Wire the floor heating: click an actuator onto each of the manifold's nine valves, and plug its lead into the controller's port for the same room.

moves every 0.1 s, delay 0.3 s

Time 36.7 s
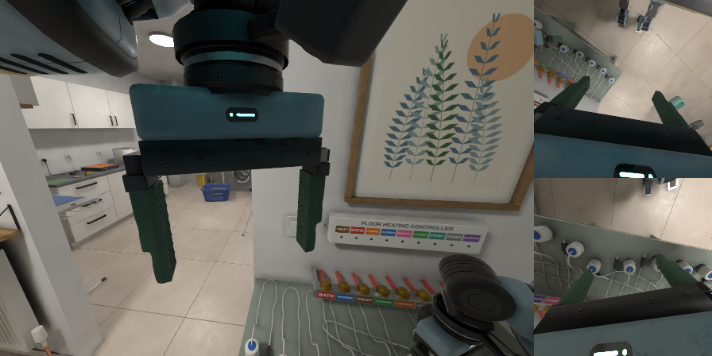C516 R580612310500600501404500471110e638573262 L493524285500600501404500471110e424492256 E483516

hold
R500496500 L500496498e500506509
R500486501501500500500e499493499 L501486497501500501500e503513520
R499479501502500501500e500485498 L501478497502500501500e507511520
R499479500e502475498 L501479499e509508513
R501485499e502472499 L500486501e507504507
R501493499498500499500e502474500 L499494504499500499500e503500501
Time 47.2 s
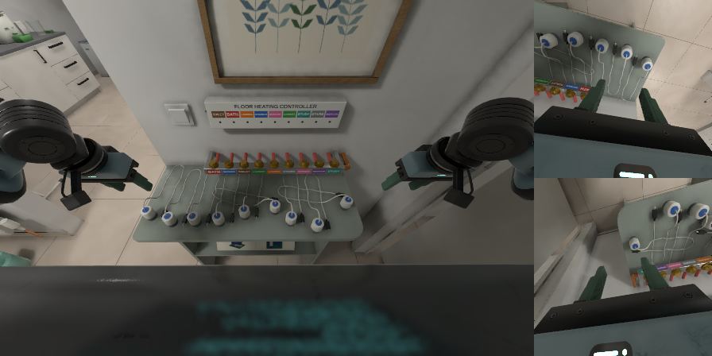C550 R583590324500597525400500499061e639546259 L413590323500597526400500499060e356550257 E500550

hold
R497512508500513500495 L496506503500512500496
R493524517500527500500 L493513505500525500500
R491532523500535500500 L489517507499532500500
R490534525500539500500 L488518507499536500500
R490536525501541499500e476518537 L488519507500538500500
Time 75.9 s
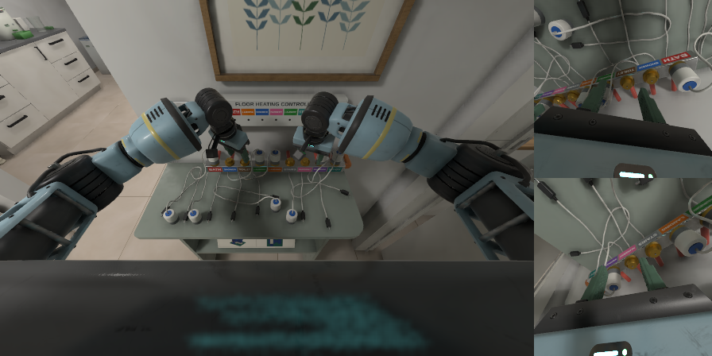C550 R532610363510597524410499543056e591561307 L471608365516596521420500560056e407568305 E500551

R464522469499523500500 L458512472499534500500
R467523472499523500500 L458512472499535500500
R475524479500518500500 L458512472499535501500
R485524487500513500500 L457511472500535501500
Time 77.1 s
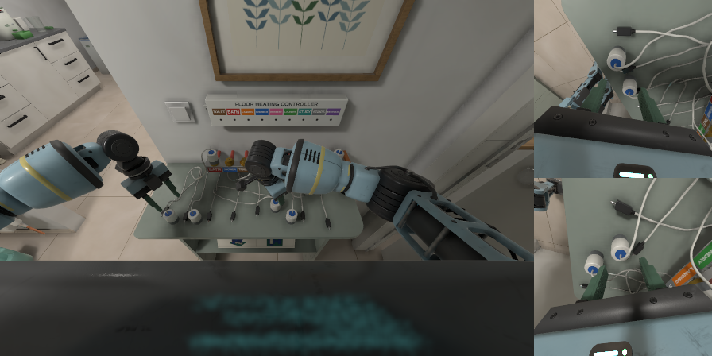C551 R506629341522597513449500586056e566577307 L418623330522597486556500583056e366565272 E500551

hold
hold
L501500500
hold
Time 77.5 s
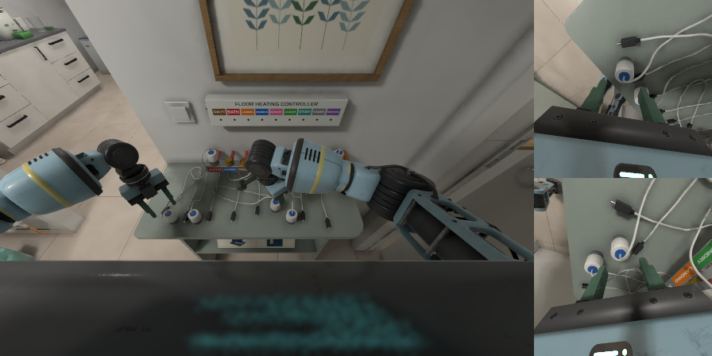C551 R506629341522597513449500586056e566576307 L412629327518597482570500571056e365566270 E500551

R500502500 L500502500
R500511499 L500511499
R501521498 L501521498500500499500
R501526498 L501525499
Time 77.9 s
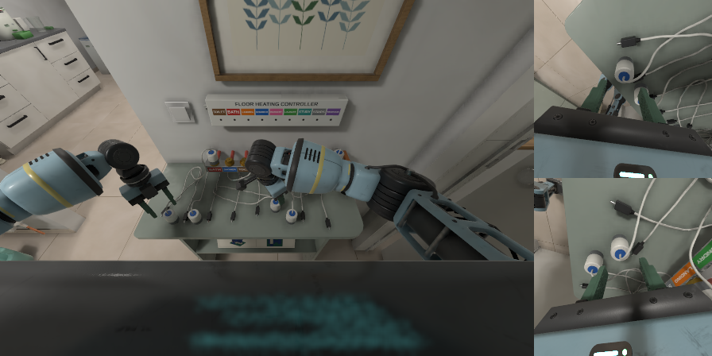C551 R506629341522597513449500586056e566576307 L413629327518597482570500572056e365566270 E500551

R500525500 L500524500
R500522500 L501521500
R500517500500499500460 L500518500501500500460
R500510500500499500460 L500510500501500500460
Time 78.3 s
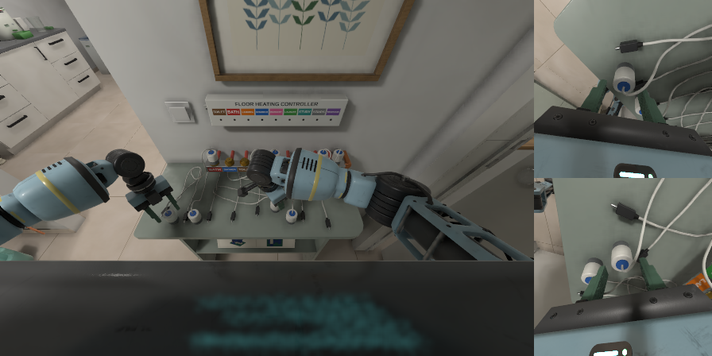C551 R506638341522597513449500586056e566580305 L413638327519596482570500572056e366569269 E500551

R500503500500500500460 L500503500500500500460
R500500500500500500461 L500500500500500500460
hold
hold
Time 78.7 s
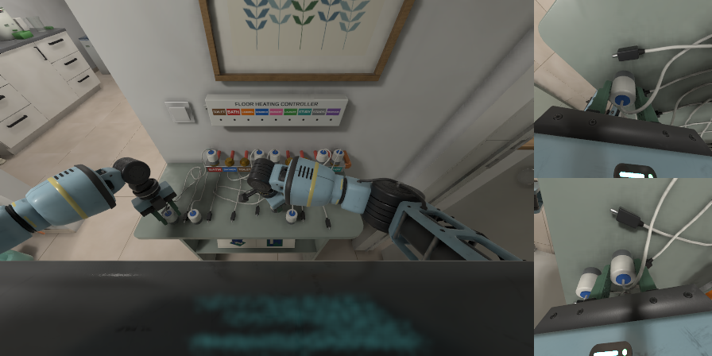C551 R506644341522597513448500586039e565583304 L413644327519597482570499572040e368572270 E500551

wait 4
R500498500 L500498500
R500488500500499500500 L500488500500498500500
R502476503500496500500e506487506 L503476502500495500500
R506467510500486500500e512478509 L510472508500485500500
R510463518500476500500 L518474513499474500500
R514463526500471500500 L526476520500467500500
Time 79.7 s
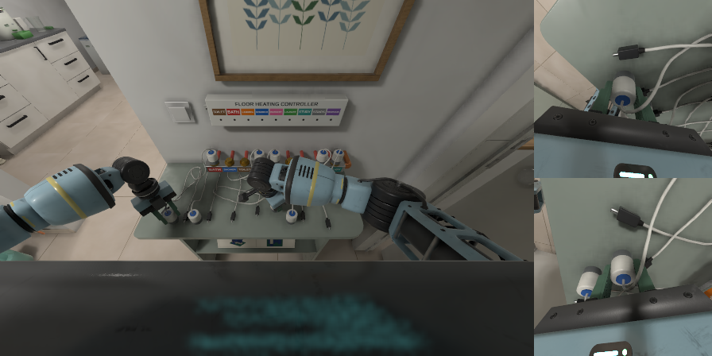C551 R506642340522597513448500585036e565582304 L413642327519597483569499572036e367571269 E500551

R516465530499469500500 L531477524500463500500
R517467533499469500500 L533476526500461500500
R516469535500469500500 L533477526500461500500e513498519
R514471537500468500500 L533478527500461500500
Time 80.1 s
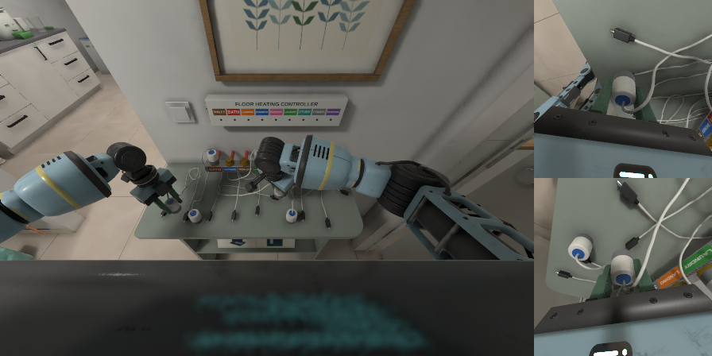C551 R510627348517597520424500565036e572572308 L420631333524597490540500592036e368569272 E500551

R511473538500467500500 L533478527500461500500
R508481536500469501500e503483504 L532479527500461499500
R505488532501473501500 L531478528500461499500
R503499524501481500500 L530479529500460500500
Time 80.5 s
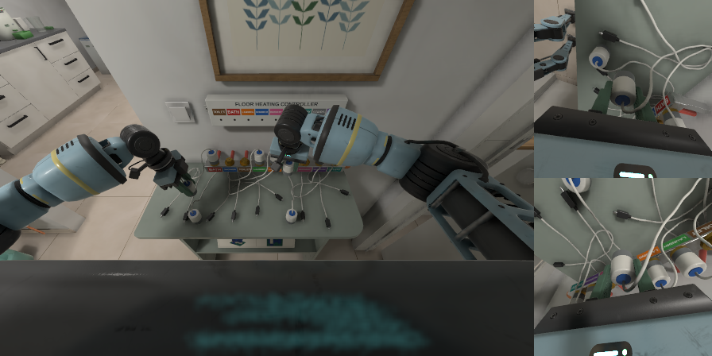C551 R517613364506597525402500522036e580562310 L435620345525597505482500598036e373569280 E500551

R501505515501489500500 L529480531500460500500
R500507507500495500500 L526484533500461500500
R500503502500498500500 L522489536500462500500e540492526
L516495534500465500500
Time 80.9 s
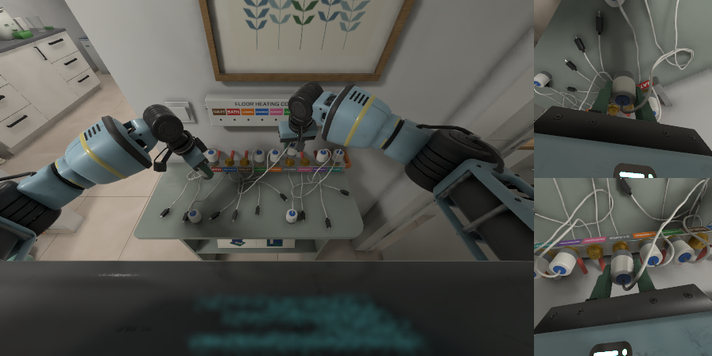C551 R520607377495597525401499483036e579556311 L449611356519596518430500571036e385569291 E500551

R500500500 L511500529501469500500
L506507521501479500500
L502509514500488500500
L500507507500495500500
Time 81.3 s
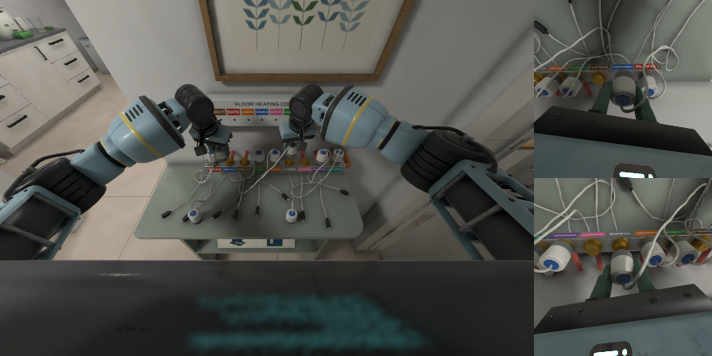C551 R520609379494597525402500478036e578557311 L458606372506597525402500521036e402567303 E500551

L500504503
hold
L500500500500500500500
hold
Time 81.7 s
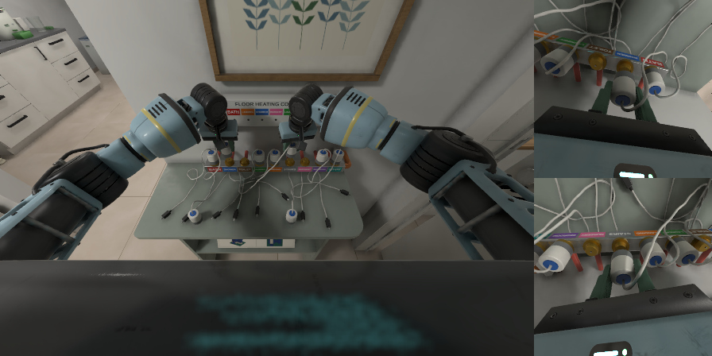C551 R520610379494597525402500478036e578557311 L460609379500597526400500499036e410567306 E500551

hold
R501511500500500499500 L500511500
R501521500 L500522501
R500523500 L500524501
R500519501 L500518501
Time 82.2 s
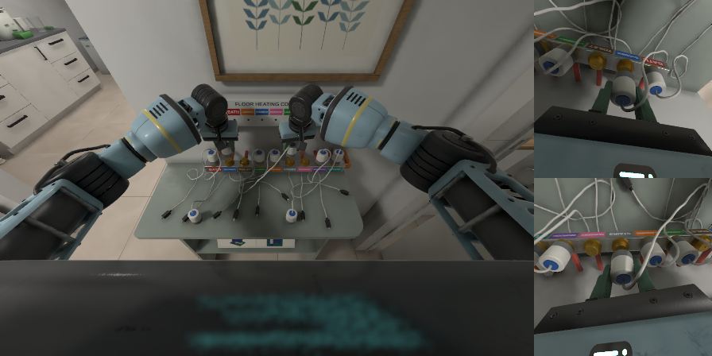C551 R520610380494597525402500478036e578557311 L460609379500596526400500499036e410567306 E500551

R500518500 L500518500500499500500
R500521500 L500521499
R500520500 L500520500
R500516500 L501516500
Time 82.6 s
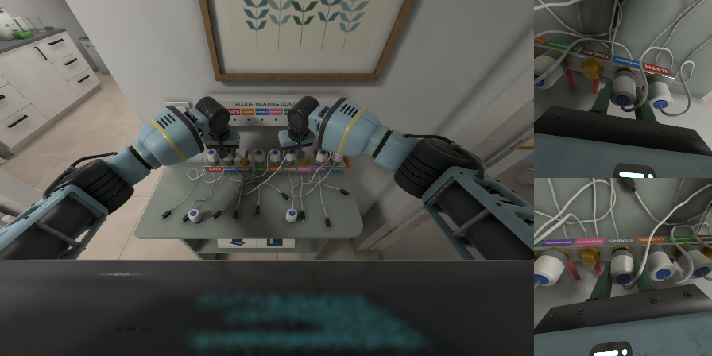C550 R520618380495597525402500478036e577562311 L460618380500596527400500499036e411571306 E500551

R500508500 L501508500
R500501500 L501500500
R500499500 L500498500
hold
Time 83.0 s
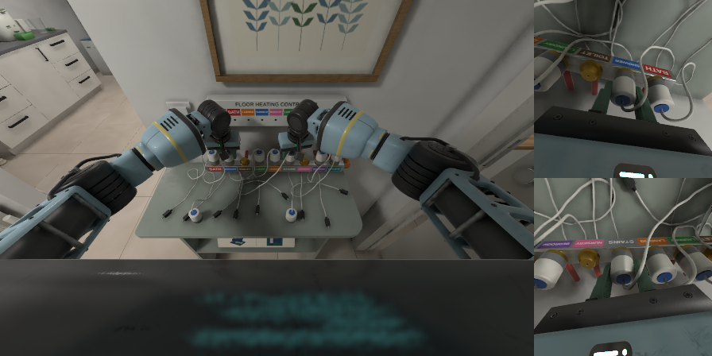C550 R520620381495596526402500478036e576563312 L460619381499596527400500498036e412572306 E500551

hold
hold
hold
hold
R500498500
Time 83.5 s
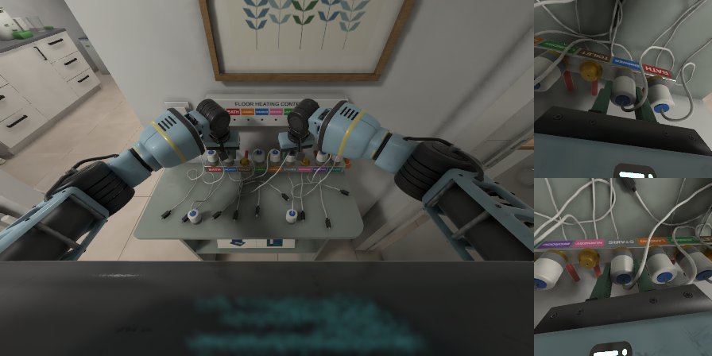C551 R520619379495596526402500478036e577563310 L460619379499596526400500498036e411572304 E500551

hold
hold
R500498500500500500512 L501498499500500500512
hold
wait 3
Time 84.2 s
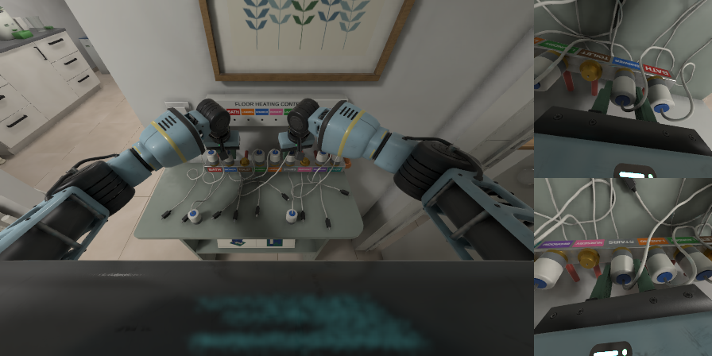C551 R520619380495597526402500478042e577562310 L460619379499597526400500498036e411572304 E500551

hold
L499505499
R500501500 L499503500
R500492500 L499494500e497494502
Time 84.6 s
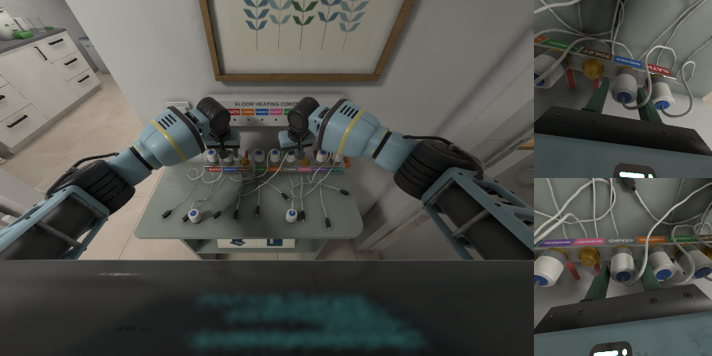C551 R520618380495597526402500478048e577562311 L461618380500596527400500499048e412571305 E500551

R501478500e502486503 L500479500
R500471498500496500500e505482503 L500471498500503500500
R501475495499490500500 L499475495500509500500
R501485487499481500508 L497485489499518500508
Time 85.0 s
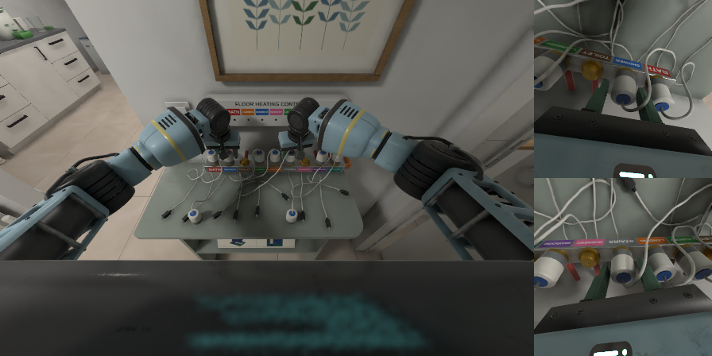C551 R520617379495597525402500478048e577562311 L460617379500597526400500499048e411571305 E500551

R501490478500470500500 L495488482500527500500
R502497468500463500500 L492494473500534500500
R501504461499460500500 L489501467499539500500
R500508459499459500500 L487505465499540500500
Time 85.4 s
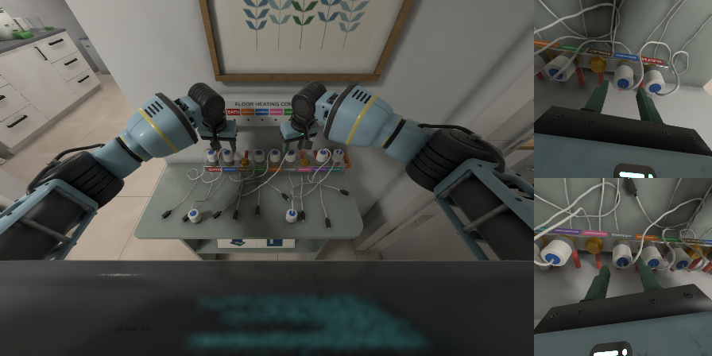C550 R520608378492597524405500468048e581556311 L460608378502597526400500508049e407566305 E500551

R499512460499459500500e521506490 L486509465500540500500
R498515461500458501500e516506491 L484512465500540500500
R497517462499458501500e511508492 L482514466499540500500
R497518463499459500500e506508494 L481515467499540500500
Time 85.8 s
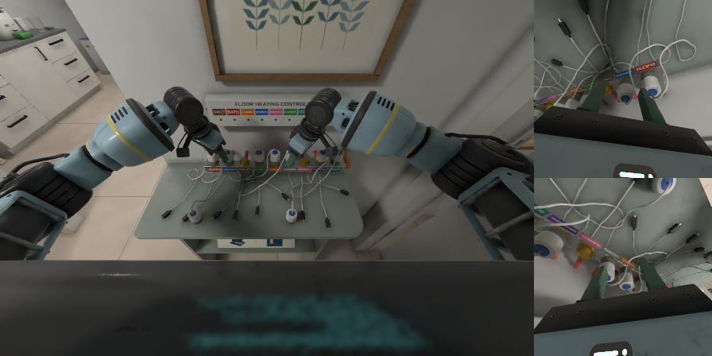C550 R521607363481597516438501422056e593559306 L456606366515597521419500558056e393568298 E500551

R498519464499459500500e504509496 L481517467499539500500
R498519466500459500500e501509497 L480517468500539500500
R499521469500459500500e498509499 L480517468500540500500
R499521476500465500500e495508500 L481517470499540500500
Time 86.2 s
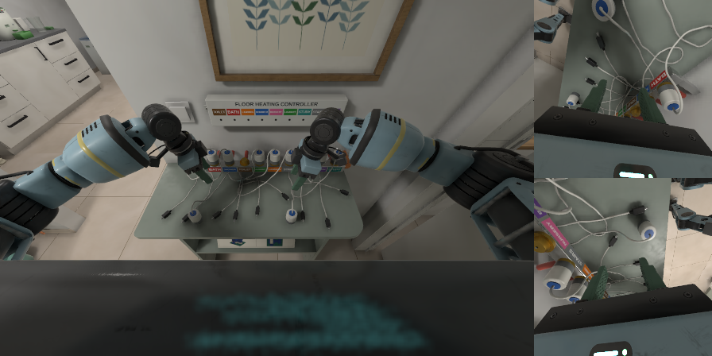C551 R520615344475597499504500400056e598562303 L448612348525597507475500597056e381569288 E500551

R500522484499474500500 L482520472499539500500
R500517493499484500500 L486520479500533500500
R500511497 L490521486500524500500
R500505499500499500500 L495517493500515500500
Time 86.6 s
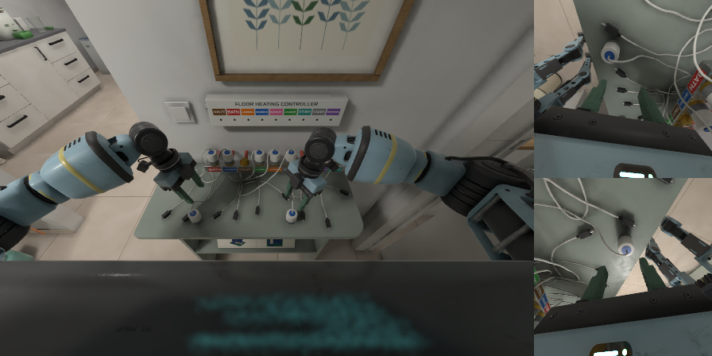C550 R519624330480597485560500420056e598566302 L439620334524597491534500594056e374569281 E500551

L498510498
hold
L500501500
hold
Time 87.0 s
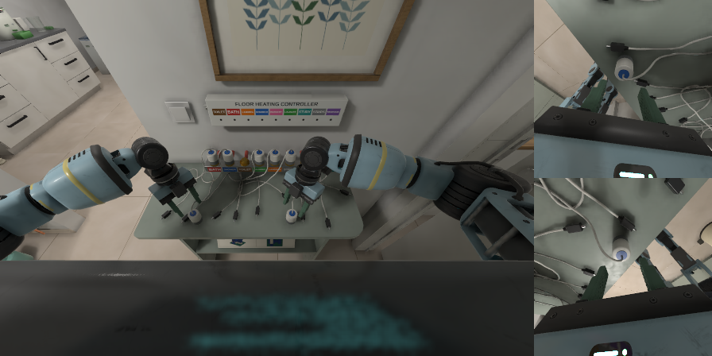C551 R519629328482597481571499429056e596568302 L434628327519597483567500574056e373571278 E500551

hold
R499511500 L501511499
R498522499501500501500 L501522499
R498526498 L500527499499501500500
R499523500 L500524500
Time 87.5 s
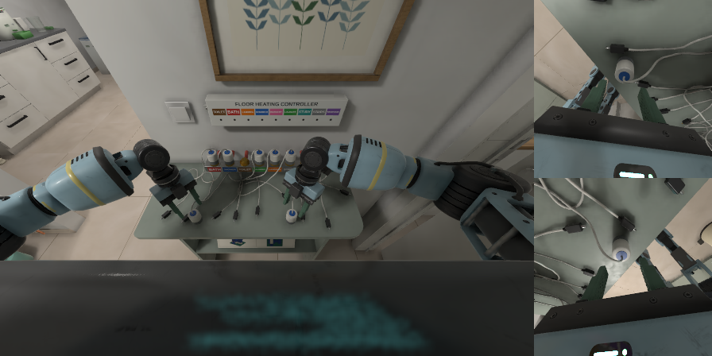C551 R519629328482597481571499429056e596568302 L434629327519597483568500574056e373571278 E500551

R499522500 L500522500
R500518500500500500460 L500518500501500500460
R500510500500500500460 L500510500501500500460
R500503500500500500460 L499503500500500500460
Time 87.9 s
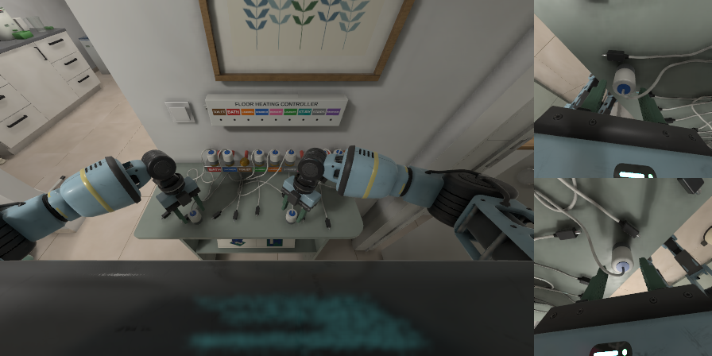C551 R519639328482597482571500429056e595573301 L434640327519596482568501573056e375576278 E500551

R500500500500500500463 L499500500500500500462
hold
L500500500
hold
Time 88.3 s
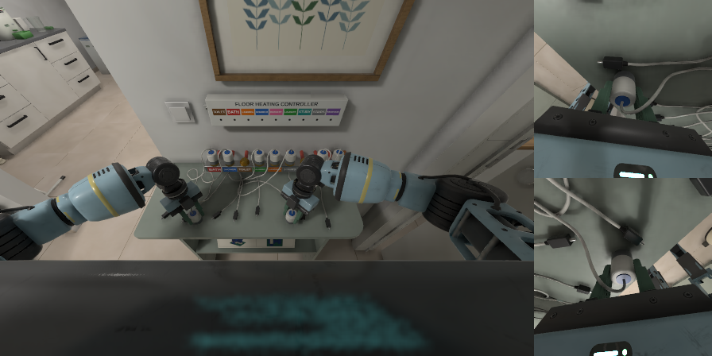C551 R519644328482597482571500429036e594575300 L434645327519597482568500573036e376578277 E500551

hold
R500498500 L500498500500499500500e499496502
R500488501500502500500 L501488500500498500500
R500477503500505500500 L502477502500496500500
R502475507500513500500e508487501 L508473507500486500500
R504478512500523500500e511488499 L515475513500475500500
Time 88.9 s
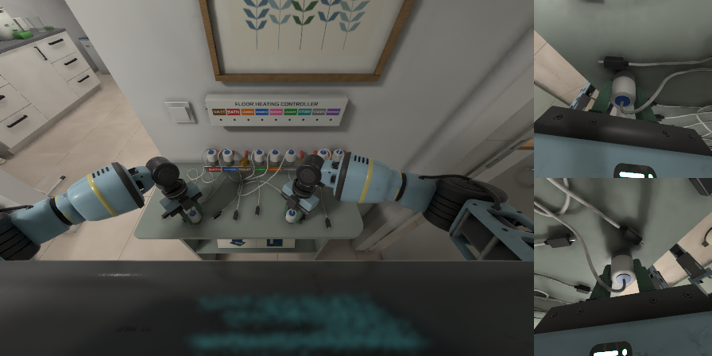C551 R519644328482597482570500429036e594575300 L434644327519597482568500574036e375577277 E500551

R506479520500531500500e511490498 L523476520500468500500
R508478526500537500500 L527476525500464500500
R509478530500539500500 L529477527500462500500
R510479531500539500500 L530478527500461500500
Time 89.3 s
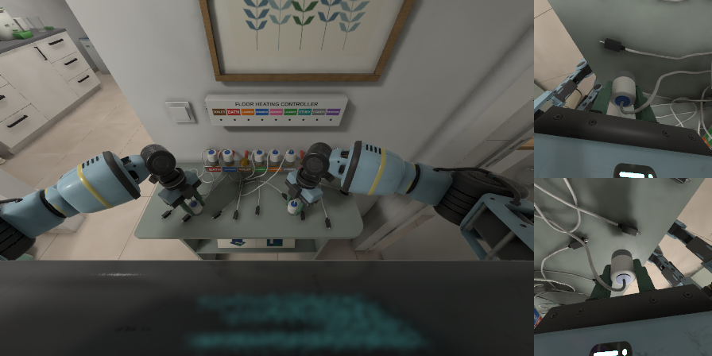C551 R519634331478597486555500416036e597571301 L438634330522597487551500586036e375574279 E500551

R511480531500539500500 L529478527500461500500
R511480531500539500500 L528477528500461500500
R511480531500539500500e499489505 L528478528500461500500
R511480532500539500500e496488506 L528479528500461500500
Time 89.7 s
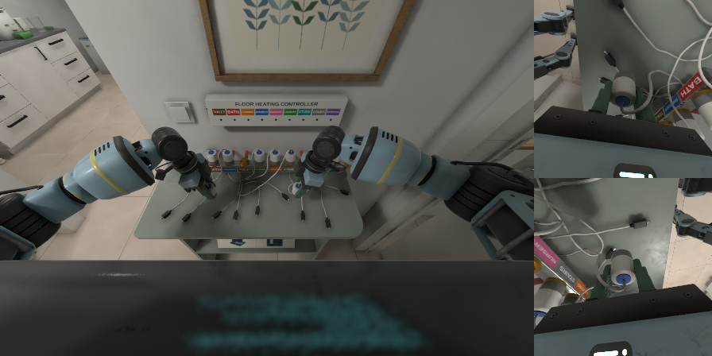C551 R524624345474597502492500400036e601567300 L452623343526597503489500599036e381574286 E500551

R511480532500539500500e493489507 L527480530500461500500
R511481531500539500500 L525481531500461500500
R512483531500539500500 L522485533500461500500e538490522
R511484530500538500500 L518488535501462500500e539488520
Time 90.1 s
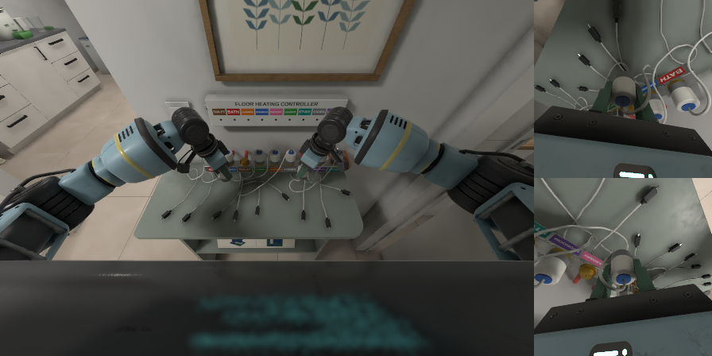C551 R529615359479597516438500422036e600563302 L464613355520597516435501576036e393573295 E500551

R509489527500536500500 L513493533501465500500
R506495522500531499500 L509499529500469500500
R504502516501522499500 L505506521500479500500
R502506512501513500500 L502509514501488500500
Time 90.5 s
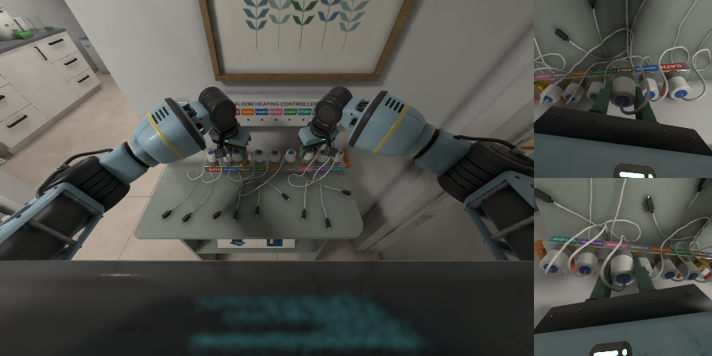C551 R534607373491597524405499470036e595559305 L473607370508597524404501528036e410569305 E500551

R501507506500506500500 L500507507501495500500
R500503503 L500503503
L500501500500500500500
hold
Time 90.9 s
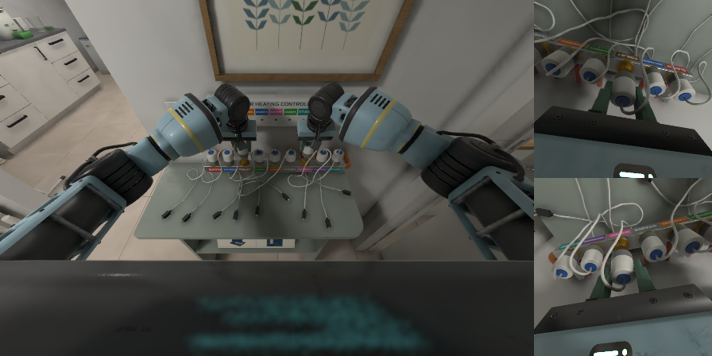C551 R535609379499597526400500499036e588559308 L475609378500597526400500500036e422567309 E500551

hold
L500500500
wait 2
R500500499
hold
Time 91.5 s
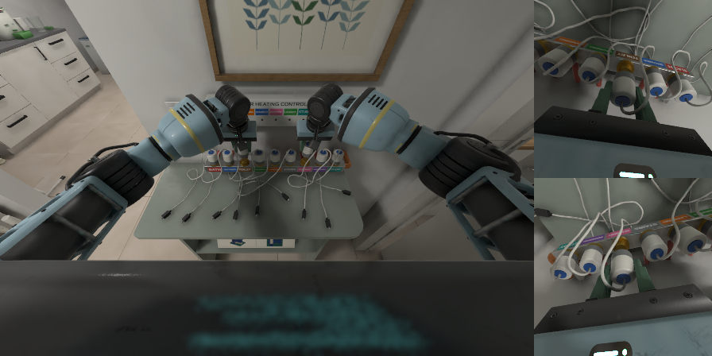C551 R535609380500597526400500499036e587559309 L475610379500597526400500499036e422568309 E500551

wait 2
R500511500 L500510501
R501521499 L500520501
R500524499 L500524501
R500519500 L500519501
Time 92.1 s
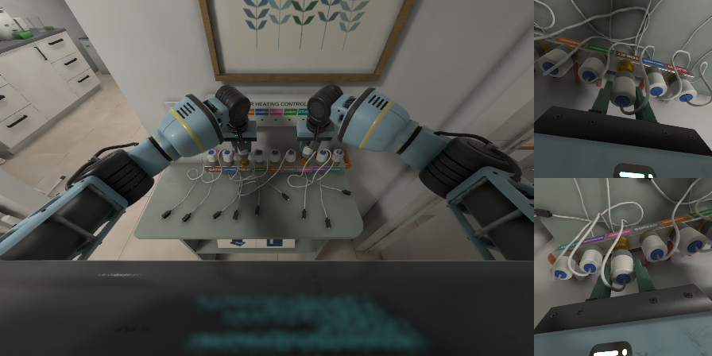C551 R535609380500597526400500499036e587559308 L475610379500597526400500499036e422568309 E500551

R500518500 L499517500
R500521499e499507499 L500520500
R500521499e500506500 L500519500
R500519499e500507500 L500514500
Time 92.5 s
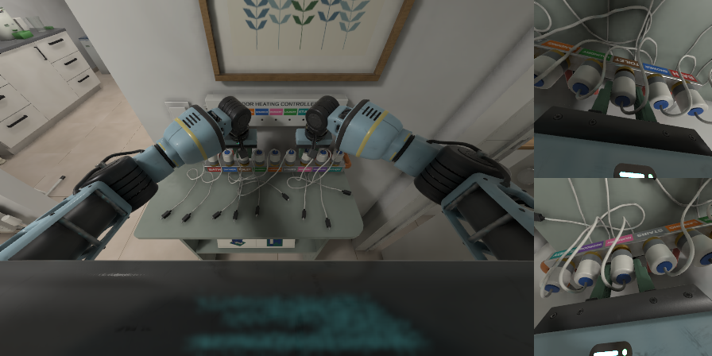C551 R535617380500596527400500499036e587563308 L475618380500597526400500499036e424571308 E500551

R500508499e501503500 L500507500
R500501499e502500500 L500499500
R500499499 L500497500
hold
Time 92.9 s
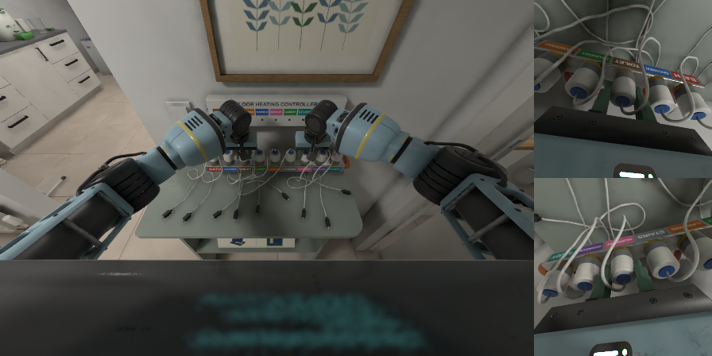C550 R535619381500596528400500499036e586564309 L475620381500596527400500500036e424572309 E500551

hold
hold
hold
R500499499499500500512 L500498500500499500512
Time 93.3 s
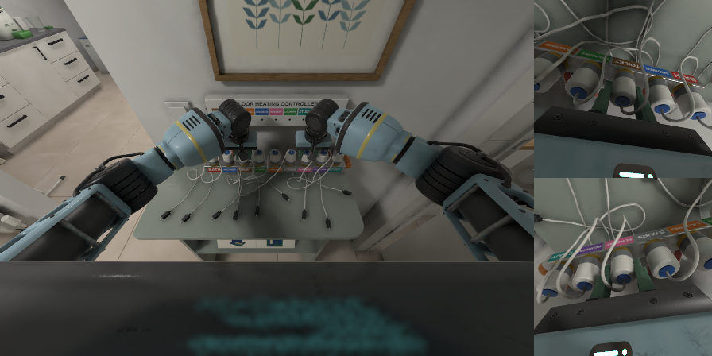C551 R535619379500596527400500499036e587563307 L475619379500597526400500500036e423572307 E500551

hold
L500499499500500500500
hold
hold
hold
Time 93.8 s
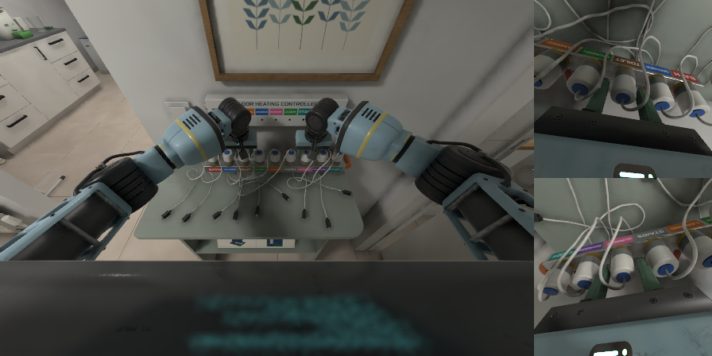C551 R535618380500596527400500499048e587563308 L475618380500596527400500499048e423572307 E500551

R500492500 L500493500
R500478500 L500479500
R500472499500496501500 L499472498500503500500
R500477498500491501500 L498476496500508500500e490487502
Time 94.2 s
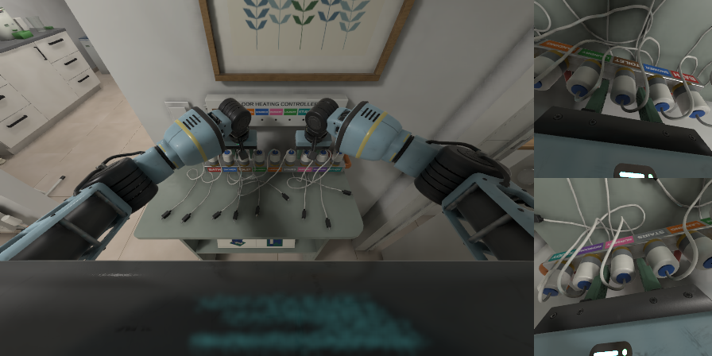C551 R535618379500597526400500499048e587563308 L475618379500596526400500499048e423572307 E500551

R499485495499482501500 L494483492500516500485
R496488493499471502500 L489486487500526500500
R494492489498463502480 L483493482499534500500
R494494485498459502500e509496497 L479497479500538500500
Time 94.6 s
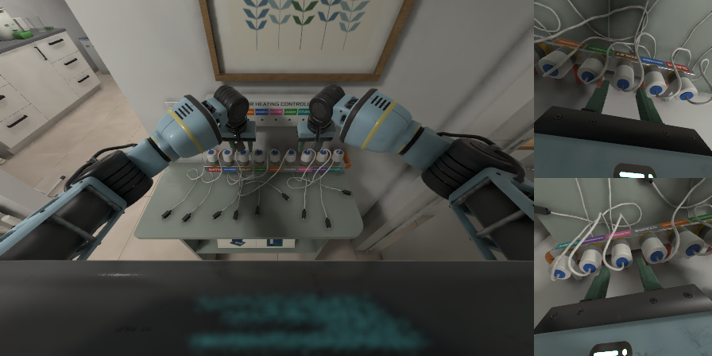C551 R535609379497596526400499493048e589559308 L475608379502596526400500505048e421567309 E500551

R493496483498458502500e506496498 L476501477500539500500
R493498482497458501500e501499500 L475506477500539500500
R492503481497457500500e496502502 L475509477499539500500
R492505482497457500500 L474510478499540500500
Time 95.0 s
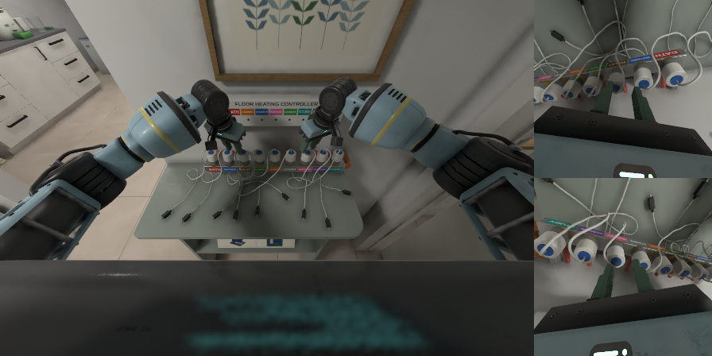C551 R533604374482597518418496444028e593557307 L468604371514596523414500551033e407567305 E500551

R493505482497458500500 L473510479500540499500
R493508482497458500500 L472513479500539499500
R493510483497458499500 L471513480500539500500
R494511484497458498500 L470513481500540500500
